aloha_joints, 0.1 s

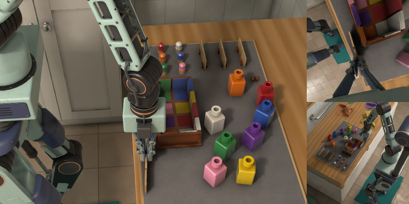R joints 26 31 -1 128 2 20 66, 364 -170 48, 1 -1 -100, 100 -9 1, 3. Torso joints 416. Base. Camera 333 -857 1037, 5 65 -76, 100 -8 0
[0.448, 0.540, -0.025, 2.235, 0.032, 0.357, 1.158, 0.02, 0.416, 0.000, 0.000, 0.000]

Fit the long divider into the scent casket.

[0.448, 0.540, -0.025, 2.235, 0.032, 0.357, 1.158, 0.00, 0.416, 0.000, 0.000, 0.000]
